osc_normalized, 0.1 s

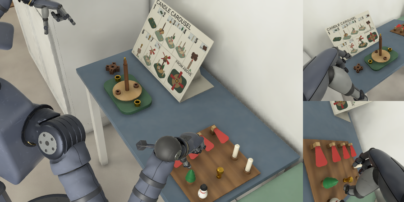R 325 -511 901, 16 -28 -95, 98 17 12, 33, tips 15 14 124, 15 80 125, 7 44 74, -10 41 66, -22 39 60. L 558 212 1029, -15 -41 -90, -74 66 -17, 72, tips 15 12 123, 15 -105 124, 6 -44 74, -10 -40 66, -21 -39 60. Base. Camera -324 -739 1838, 61 36 -71, 50 -87 -1

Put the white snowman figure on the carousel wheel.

[-0.066, -0.106, -0.052, -0.050, -0.006, 0.034, 0.30, 0.000, 0.000, 0.000, 0.000, 0.000, 0.000, 0.000, 0.000, 0.000, 0.000, 0.000, 0.000, 0.000, 0.000, 0.000, 0.000, 0.000, 0.000, 0.000, 0.000, 0.000, -0.49, 0.000, 0.000, 0.000, 0.000, 0.000, 0.000, 0.000, 0.000, 0.000, 0.000, 0.000, 0.000, 0.000, 0.000, 0.000, 0.000, 0.000, 0.000]
